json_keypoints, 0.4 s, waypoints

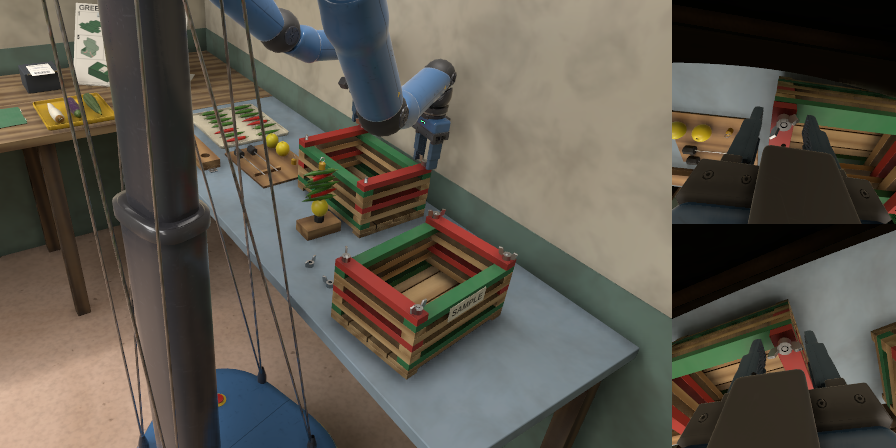R 594 -110 170, 0 0 -100, -40 -92 0, 50. L 663 151 170, 0 0 -100, -30 -96 0, 50. Base. Camera -612 -785 843, 66 52 -55, 65 -76 7
{"right": {"points": [593.7, -110.6, 289.9, 607.9, -78.5, 170.0, 579.8, -142.4, 169.8]}, "left": {"points": [662.3, 150.5, 290.1, 652.2, 117.2, 169.9, 673.0, 184.6, 170.2]}, "base": [0.0, 0.0, 0.000]}

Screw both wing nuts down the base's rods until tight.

{"right": {"points": [593.7, -110.7, 289.2, 589.9, -95.9, 169.3, 597.5, -124.7, 169.2]}, "left": {"points": [661.9, 151.2, 290.3, 661.1, 134.7, 170.3, 663.1, 167.6, 170.3]}, "base": [0.0, 0.1, 0.000]}
